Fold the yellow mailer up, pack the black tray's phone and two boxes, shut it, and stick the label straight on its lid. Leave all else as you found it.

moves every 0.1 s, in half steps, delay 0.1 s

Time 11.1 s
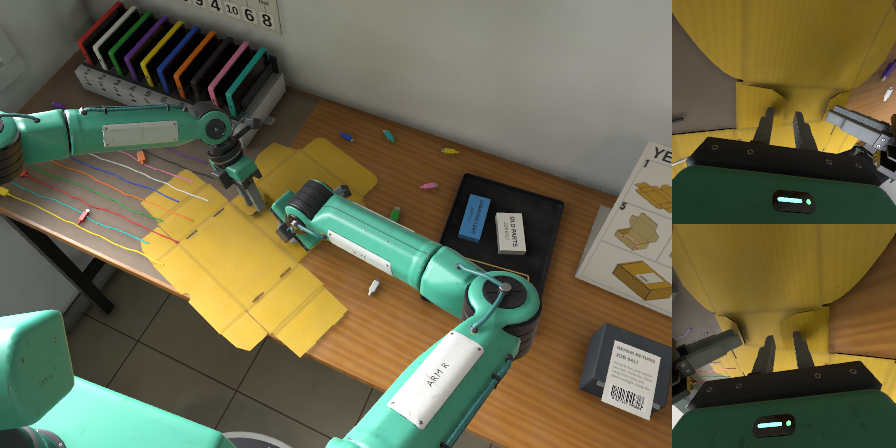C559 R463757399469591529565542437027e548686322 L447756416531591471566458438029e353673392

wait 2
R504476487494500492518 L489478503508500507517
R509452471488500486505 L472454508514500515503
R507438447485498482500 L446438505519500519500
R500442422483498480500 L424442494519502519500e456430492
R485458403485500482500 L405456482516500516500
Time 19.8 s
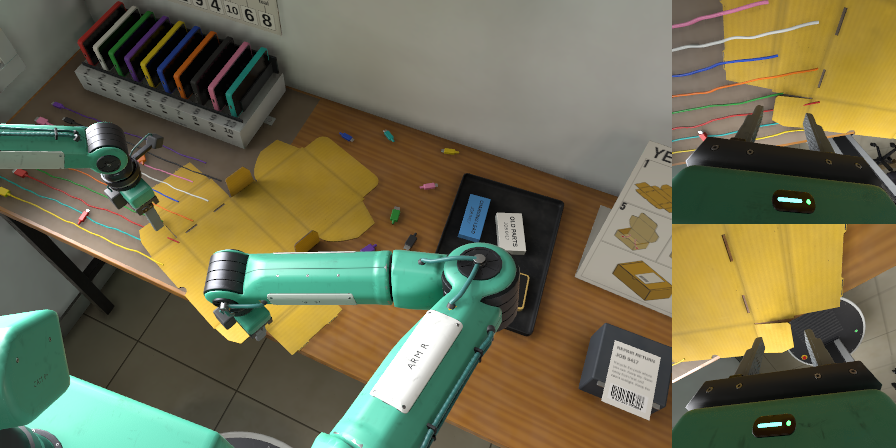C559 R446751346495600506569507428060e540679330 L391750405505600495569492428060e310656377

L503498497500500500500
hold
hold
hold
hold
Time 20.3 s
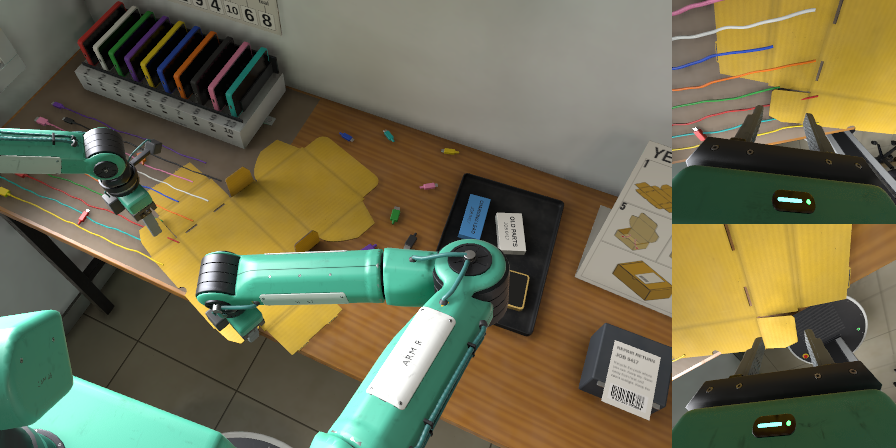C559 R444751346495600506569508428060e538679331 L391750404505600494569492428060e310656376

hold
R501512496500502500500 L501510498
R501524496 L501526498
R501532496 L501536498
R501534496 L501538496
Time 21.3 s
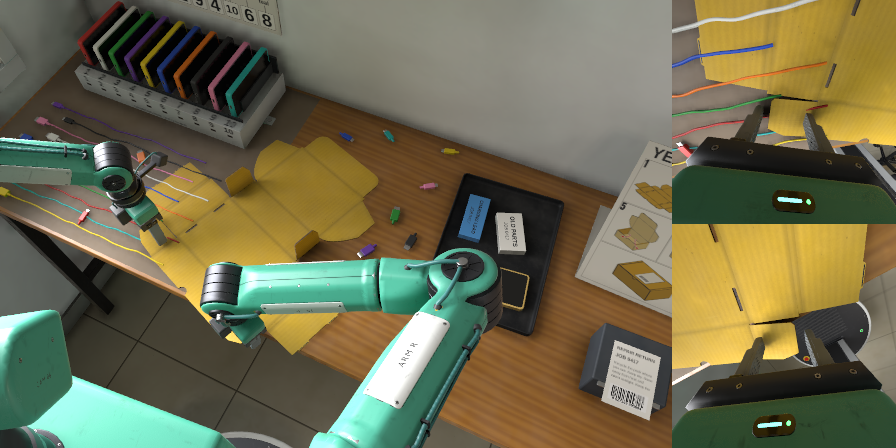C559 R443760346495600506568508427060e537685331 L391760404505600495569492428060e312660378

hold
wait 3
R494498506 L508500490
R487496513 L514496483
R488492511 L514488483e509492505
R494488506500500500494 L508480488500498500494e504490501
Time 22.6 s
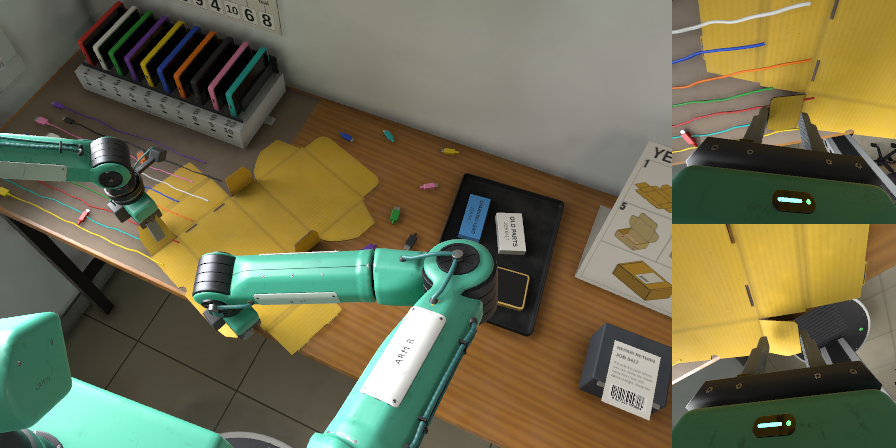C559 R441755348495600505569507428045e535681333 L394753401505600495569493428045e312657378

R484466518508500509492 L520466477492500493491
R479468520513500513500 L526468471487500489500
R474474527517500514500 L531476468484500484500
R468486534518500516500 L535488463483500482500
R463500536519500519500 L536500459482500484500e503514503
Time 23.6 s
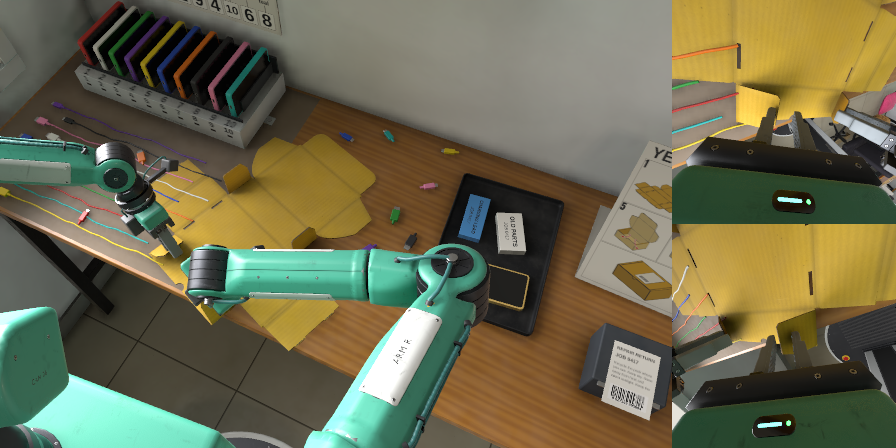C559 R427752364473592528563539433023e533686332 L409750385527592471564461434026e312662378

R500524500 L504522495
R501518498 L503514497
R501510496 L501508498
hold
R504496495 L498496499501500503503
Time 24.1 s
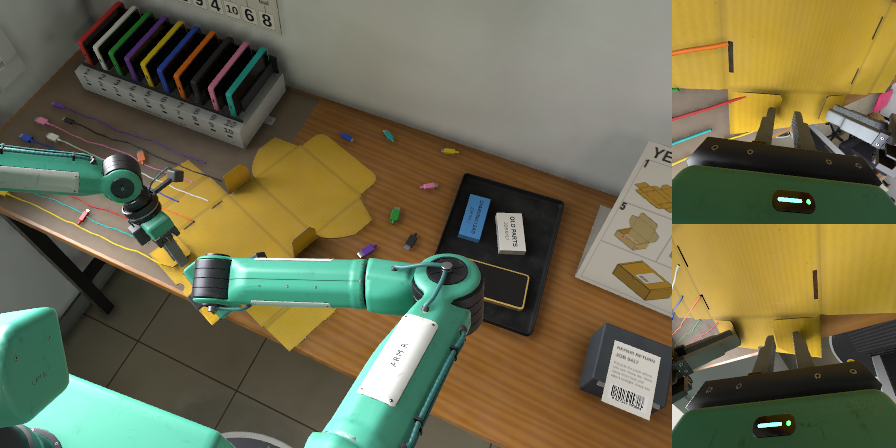C559 R425757365471591531562542434026e532691332 L410756384529591470563458435025e313665379

R516474490492500493503 L494474513508500509500
R532448485483500486504 L490448530516500516500
R556432484479500481500 L490432556521500519500e518446508
R578432486480500479510 L494434576523500520512e530446512
R595452487482500484500 L496454591518500516500e537468516
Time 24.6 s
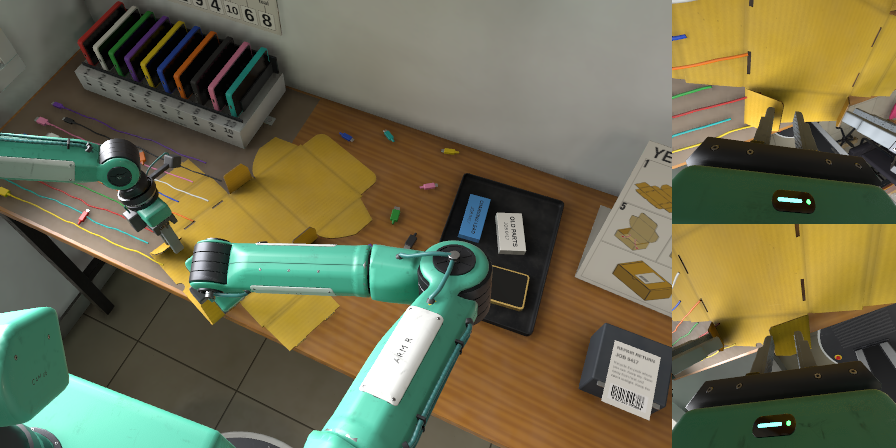C559 R432749363479595521565530430030e534682333 L408747391521596479566470431028e314658380

R601478487487500487522 L494480597513500513522e538488519
R597506479489500490500 L487508592510500509500e534502517
R588524470490500492525 L478526586508500509525e530514516
R583532466492500493500 L471534581508500507500e529520516
R579534465494500492517 L471534577508500507517e523520512
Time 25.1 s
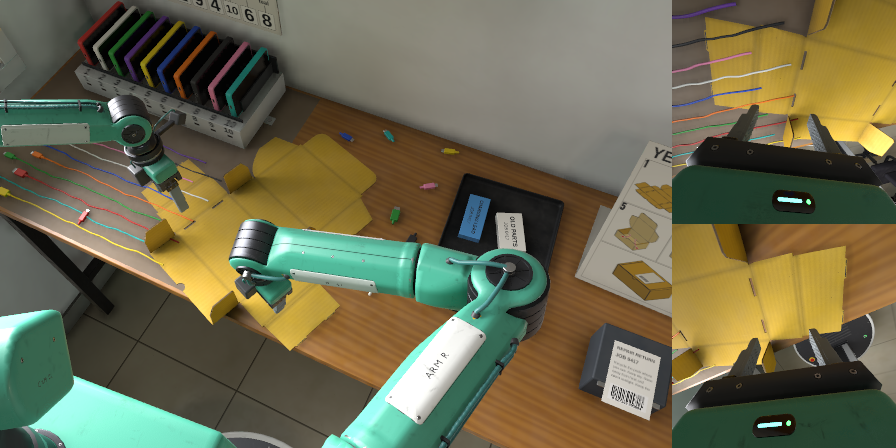C559 R457746358490599509568514428083e549674323 L405744416509599490569486429083e322655383

R567530469496500494500 L474532565508500507500e525520512
R554522478496500494500 L481524551507500504500e520514509
R530510487 L489512526
R509504492 L496502507
hold
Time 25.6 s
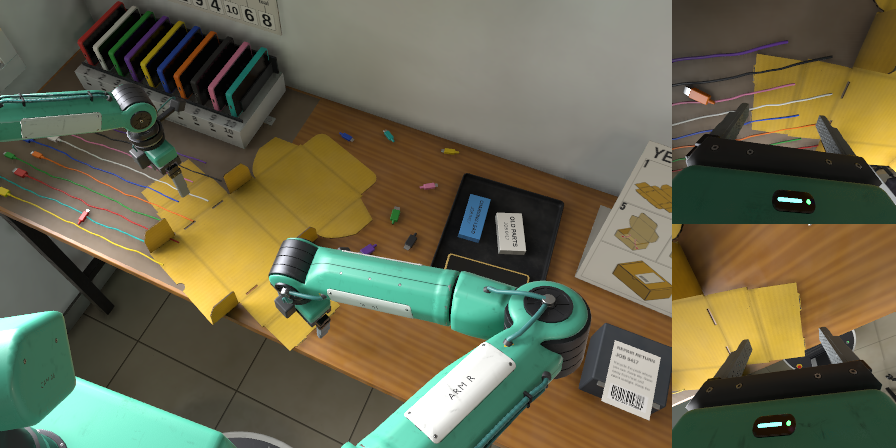C559 R473753352495600505569507428100e559675313 L399751432505600495569493428100e326658385

hold
L501498498
hold
R501498498
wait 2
R495508509 L499510504499502502500
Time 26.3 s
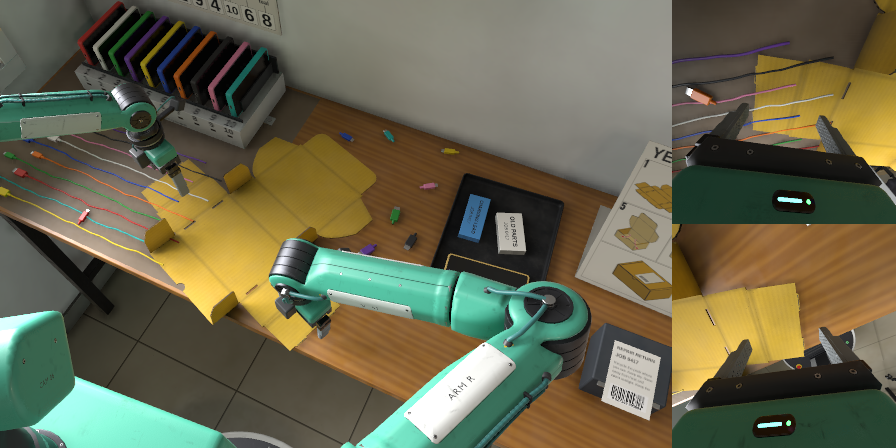C559 R473753352495600505569507428100e559675313 L399751432505600495569493428100e326658385

R492520518 L499524510
R493532515 L499534508
R496534505 L501534503
R498526499 L502524494
R497516501 L505514491
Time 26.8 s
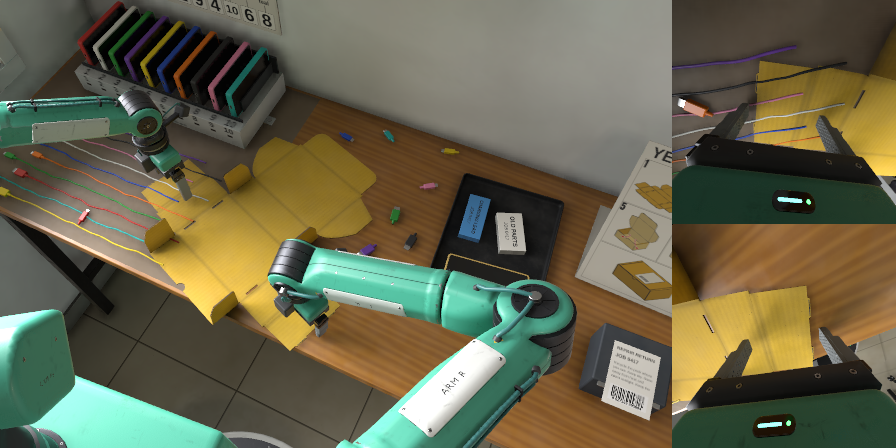C559 R471760355495600505569507428100e556679315 L399759434504600495569493428100e329662386

R492508506 L510506489
R486500512 L514500483
R486490512 L513490485
R492476506501502503500 L508476490
R494464504e499478504 L508464490e500482500
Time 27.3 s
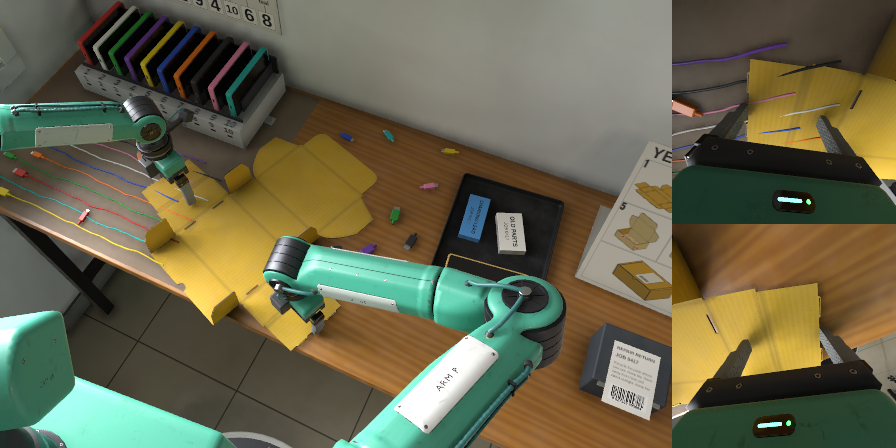C559 R469760357496600504569506427102e554680317 L400759432504600495569494428102e330663387

R491460508 L511460487e504482501
R487460513 L516460482e504484501
R482460517 L519462479e504488501
R477462524 L524464472e503482499
R472464527 L530466468
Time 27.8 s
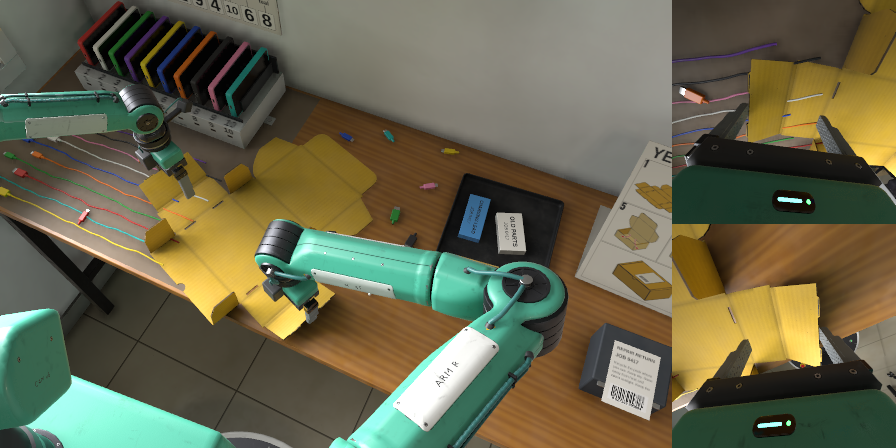C559 R466749360496600504568506427102e552673320 L403748429503600496569495428102e329656386

R471472531 L533474464
R474480527 L527482469
R499488502 L501490496
R526498471 L475500525
R543522451 L459520541
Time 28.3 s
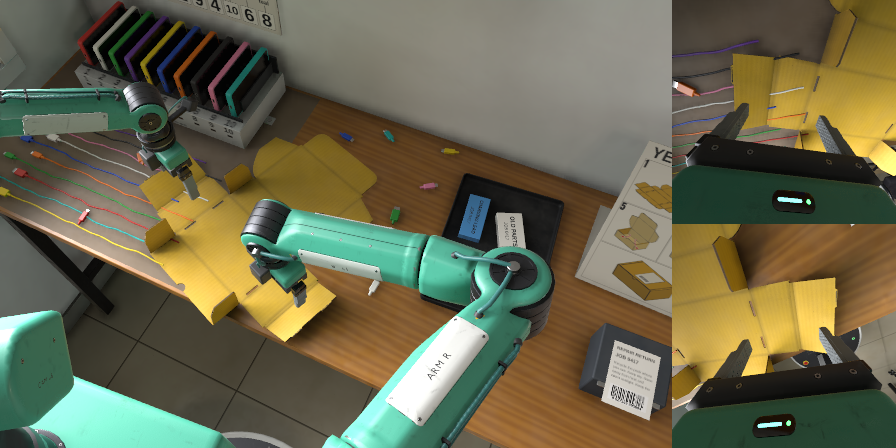C559 R463744363496600504568506427100e549672324 L406744426504600495569494428100e329654386

R544546449 L457544541e497526501
R530560468 L470560526
R512558489500500500490 L491556510500500500490
R494532506 L506532494
R485500514500500500467 L514498483503500499473
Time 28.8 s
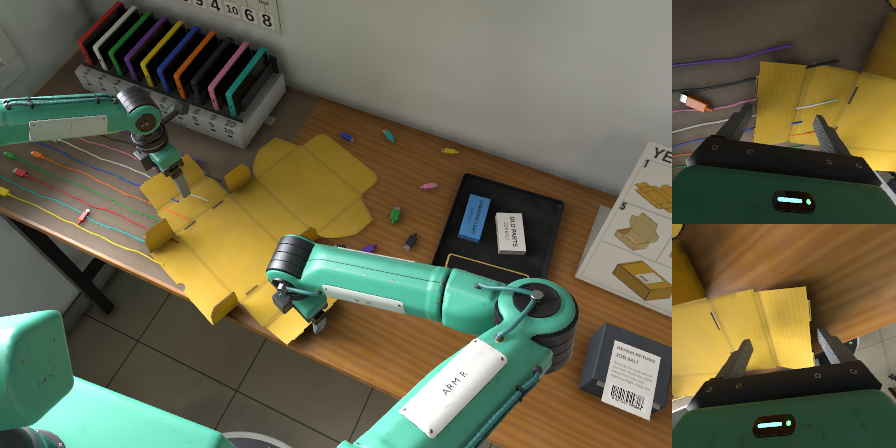C559 R471757355495600505568507427090e556678315 L399756433504600494569493428090e328661386

R486472510 L514472483
R482458515503500503466 L519464475498502499466
R490460511 L513460487
R487466513502500501475 L513466485498500499475e503480499
R486480512e486484517 L514480483
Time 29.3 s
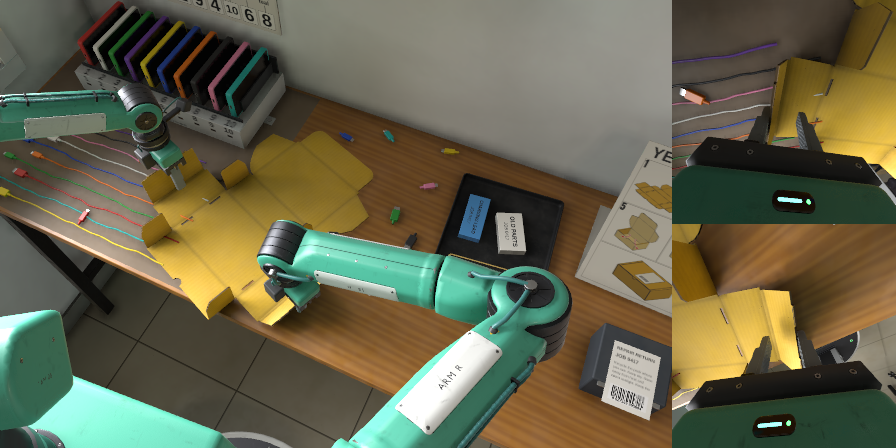C559 R467750359495600504568507427028e554675318 L403749430504600495568494427028e328658386

R488494511500500500481e484492516 L513494485500500500481
R497508501496500494500 L504506495507500504500
R504514493490500491500 L498514499510500509500
R504512495 L498512499
hold
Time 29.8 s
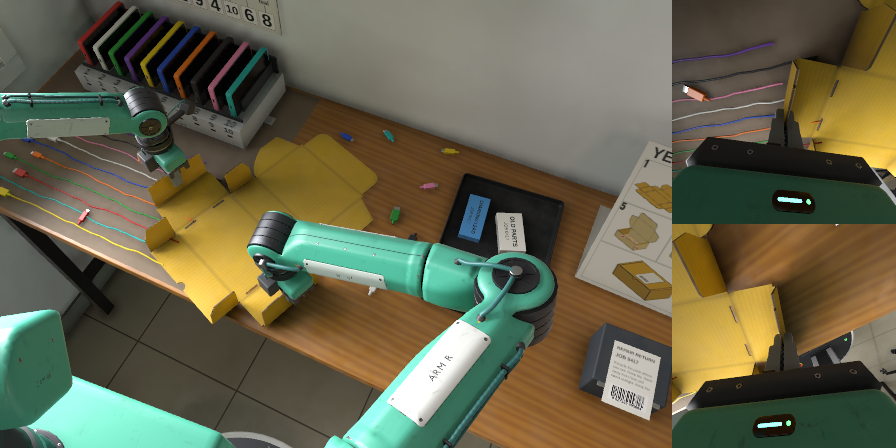C559 R466750360500600500568500427002e550673322 L403749429500600500568500427002e330655386

L499498497500500500500
L501498498
hold
hold
R501484498 L501482498
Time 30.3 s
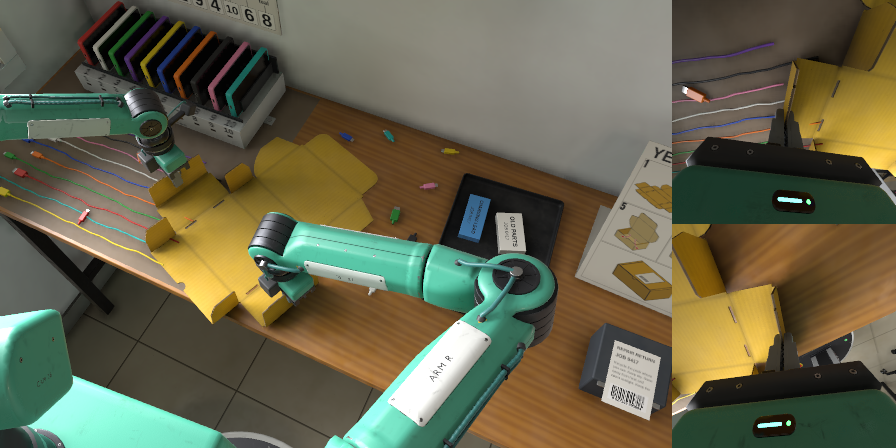C559 R467750359499600500568501427002e550673322 L403749429500600500568500427002e330655387

R498466499 L504466495
R494454504 L508452490
R488448511 L512448483
R481446521 L520448477
R472450527 L526452471
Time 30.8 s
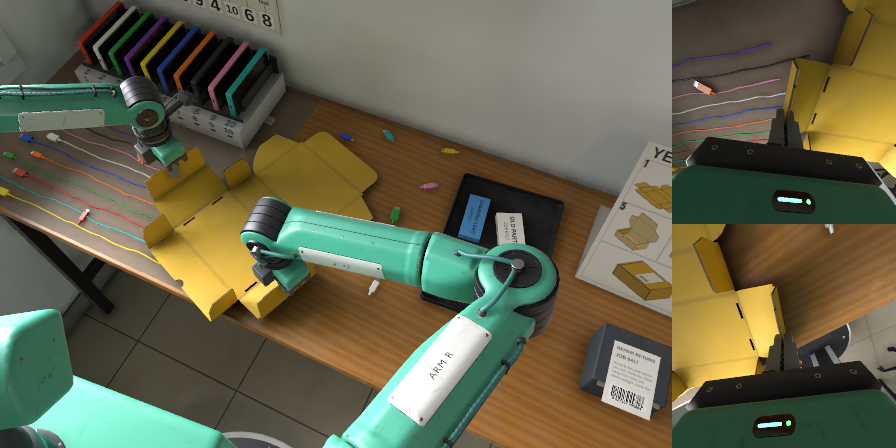C559 R465740361500600500568500427002e549669323 L405739427499600500569501427002e329651386

R469458532 L533456464e513474500
R465466537 L536464459
R462474538 L538476460
R465484535502500501512 L536484461498500499512
R478492522 L521492473
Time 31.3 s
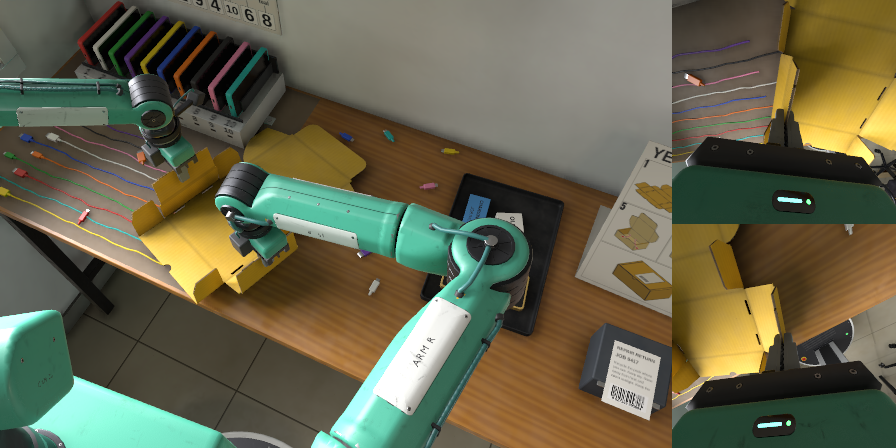C559 R455731372500600499568499427013e539664332 L415730417499600500568501427013e333645386

hold
R499498497
R501496496500500500504 L501496496501500498504
R501488496 L501486498
R501474498 L501472498500500500500
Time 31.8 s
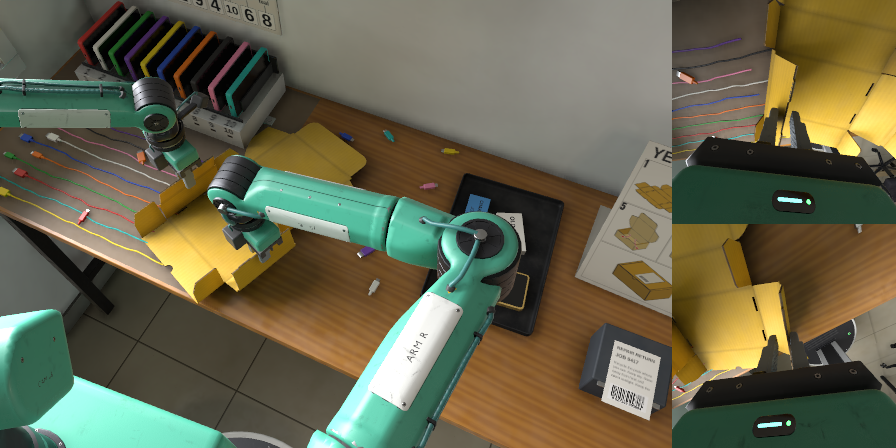C559 R454731373500600499568499427018e538664333 L416730416500600500569500427018e333645386

R501454498 L501454498
R501444498 L503444497e502474494
R501462496 L501460496
hold
hold
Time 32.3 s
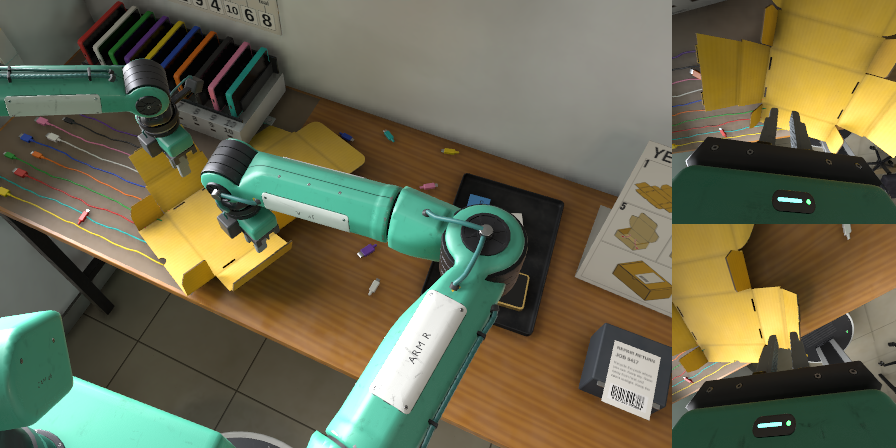C559 R454721372500600500568500427018e538659332 L416720415500600500568500427018e332640384

hold
R501498498
hold
hold
hold
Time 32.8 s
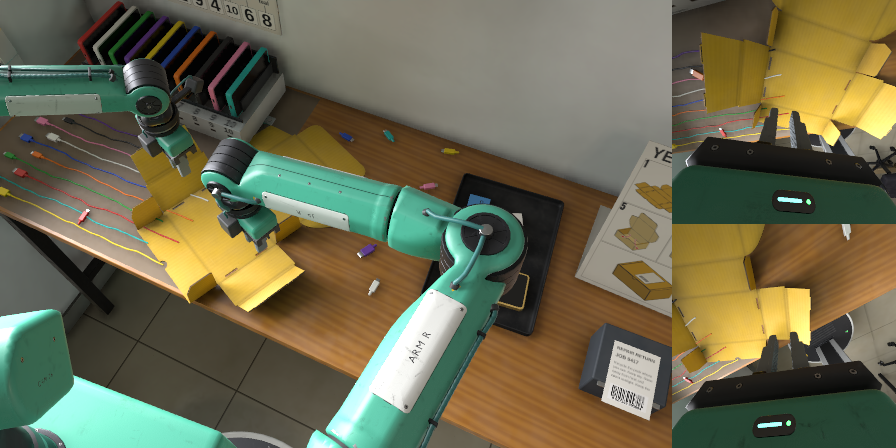C559 R454721373500600500568500427018e538659332 L416720416500600500568500427018e332640384

R506516483502502501514 L504502495500500500505
R511536468502506501536 L508508490503500499514
R516556457500508500500e524528485 L513512485
R519568454500510500522e525532483 L514512483503500497509e511504506
R517580461e520542485 L514514483e507510504
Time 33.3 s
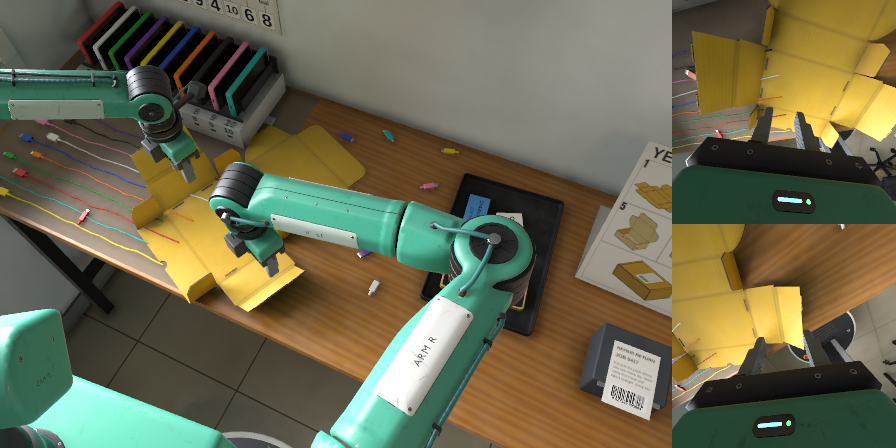C559 R457730366500600500565500424061e541662330 L417722414501600501568500427041e332641385

R511584474502504501500e511548491 L514516483503500497508e507512504
R504578487e504544495 L514518483
R504564493500500500482 L514518483503500497509
R507538492 L514520483503502497500
R509512486500500500473 L512520483503502497509
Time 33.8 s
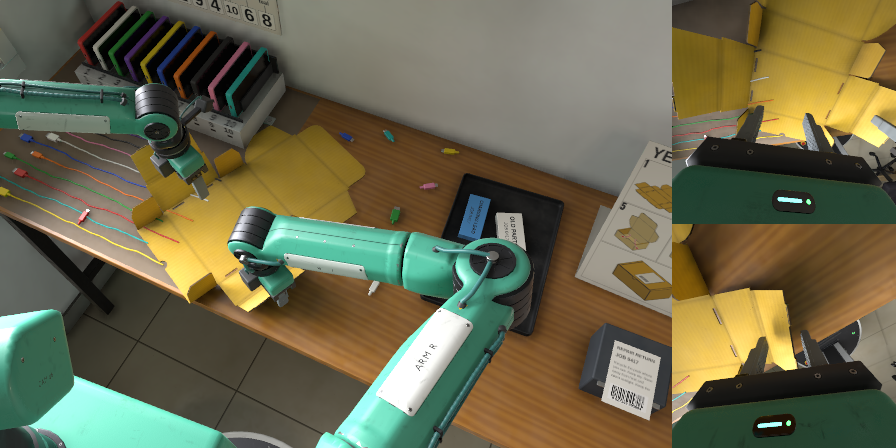C559 R459750361500600500563500422044e544673328 L421727410503600504568500427058e334642386

R511500480 L514524482
R513498479500500500484 L514528482503500497509
R514498482 L514530483
R514500483 L511530485503500497509
R510502489 L514532483503500497500e515512507
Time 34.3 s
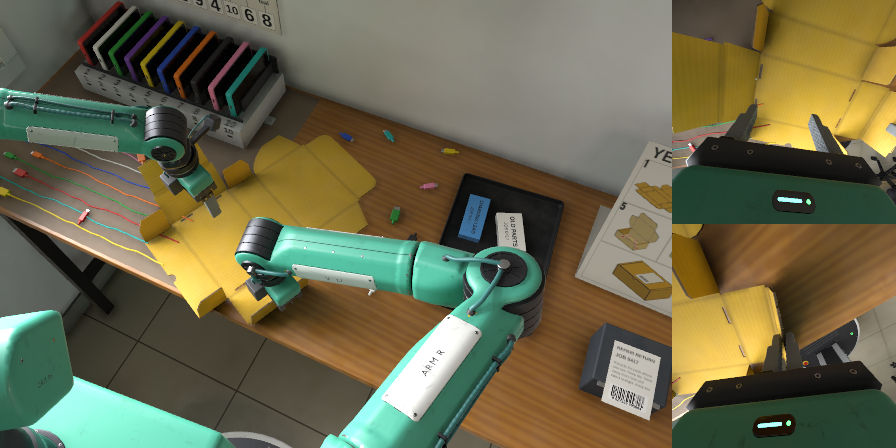C559 R462750357499600501563501422007e548674324 L425736406506600506568500427085e336647387

R507502492 L514532483503500497509e515512507
R509502499498496499500 L514532483e516516507
R511502504498492499500 L512534483503500497508e515520507
R513502506498492499500 L514534483e515520507
R513502506500492500500 L514532483503502497506e515520507
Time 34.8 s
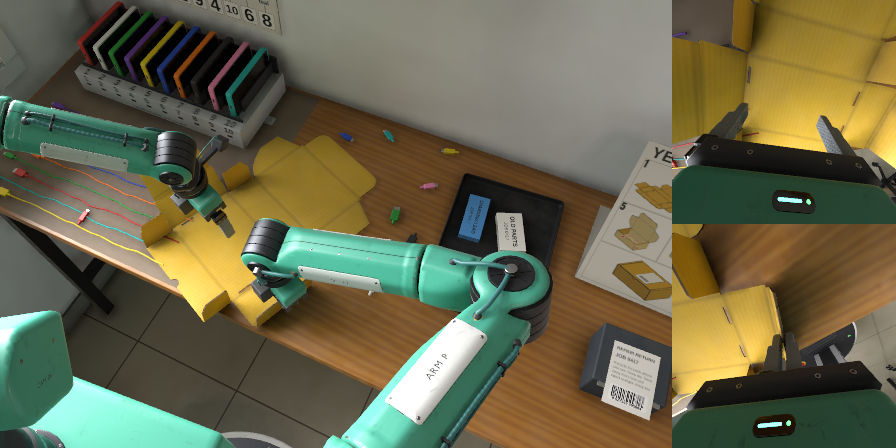C559 R464750357499600501566501425006e549674323 L428745402509599508568500427102e339650389

R509502505 L511528485e517514506
L508520488501500498500e513512504
R503502499499500497500 L506510494
hold
hold
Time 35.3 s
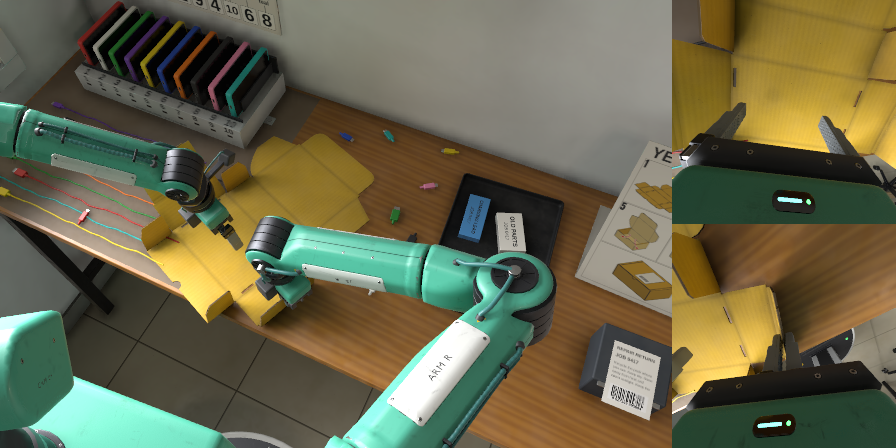C559 R465750358499600501568501427006e550673323 L430751400510599509568500426108e343653390

hold
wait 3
L496516501
L491534503
L491542503502498501500
L495540503
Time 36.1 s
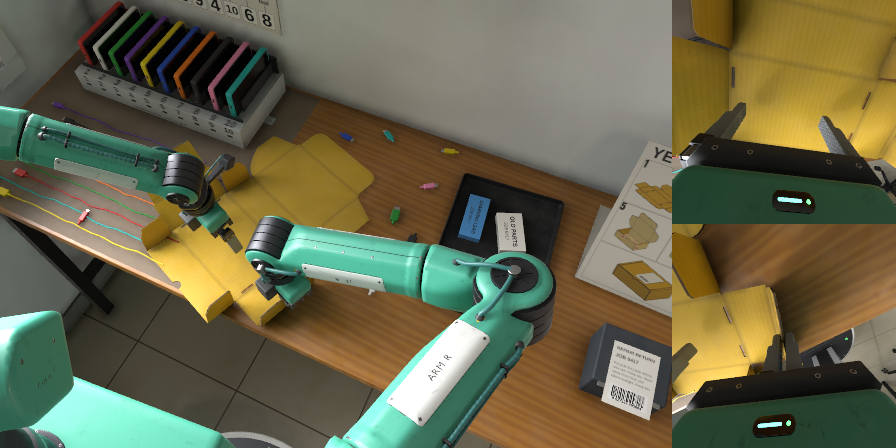C559 R465751358499600501568501427006e550673323 L429755400510599509568500426108e342655390

L498532499
R502500501 L499518497
R496484505 L499514497500500500500
R492466510500498500500
R489454513
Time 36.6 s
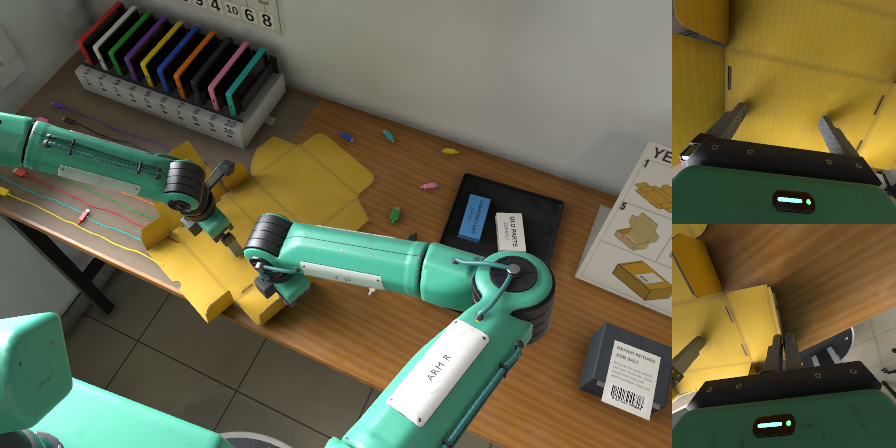C559 R465748359499600501568501427005e549673323 L429760401511599510568500427108e343659390

R487450515501498498495
R481450521
R474450527500500500500
R469458532
R465464535
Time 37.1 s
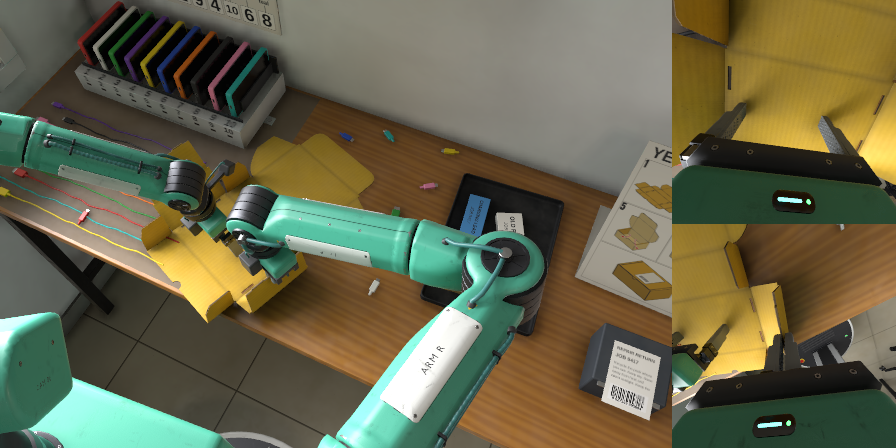C559 R460736364500600500568500427003e545666327 L429760401510599509568500427108e343659390

R462476540
R462488538501500503511
R475500525
hold
hold
